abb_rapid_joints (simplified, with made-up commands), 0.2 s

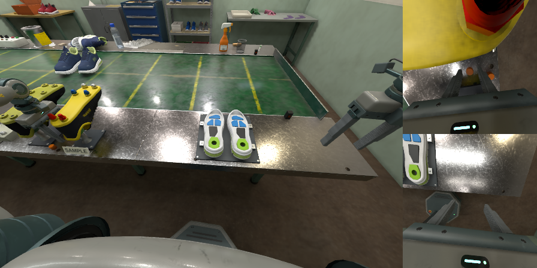R joints -44 110 58 125 -72 91 -129, 441 -391 207, 0 0 -100, 0 -100 0, 88. L joints 108 85 -118 77 -86 80 82, 461 748 26, -1 0 -100, -100 -2 1, 47. Torso joints 709. Base. Head 8 49. Camera 130 12 544, 64 9 -76, 14 -99 0
T_ROB_R: MoveAbsJ [-44.3,109.7,57.9,125.3,-72.0,91.3,-129.0], v10, fine, tool0;
T_ROB_R: g_MoveTo 88.0;
T_ROB_L: MoveAbsJ [107.7,85.2,-118.3,77.1,-86.2,80.1,82.4], v10, fine, tool0;
T_ROB_L: g_MoveTo 46.5;
Set_torso [709.0];
Set_base [0.0,0.0,0.0];
Set_head [8.0,49.4];

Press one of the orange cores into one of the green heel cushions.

T_ROB_L: MoveAbsJ [108.3,85.4,-118.9,77.4,-86.2,79.6,82.5], v20, fine, tool0;
T_ROB_L: g_MoveTo 10.5;
Set_head [7.9,49.4];
